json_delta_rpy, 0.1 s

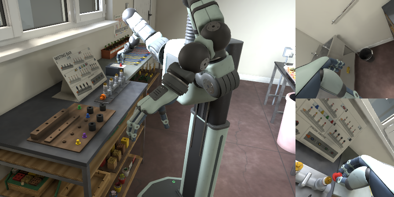R 99 -742 162, 1 -3 -100, 49 -87 3, 6, tips 13 30 104, 20 51 106, 5 46 106, -8 35 51. L 407 352 344, 0 0 -100, -100 0 0, 81, tips 13 10 103, 18 -89 104, 3 -89 105, -11 -90 102. Base. Camera 631 789 662, -40 -81 -43, -91 42 5

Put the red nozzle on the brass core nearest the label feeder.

{"right": {"position": {"x": -0.4, "y": -0.2, "z": -4.1}, "grip": 0.00}}
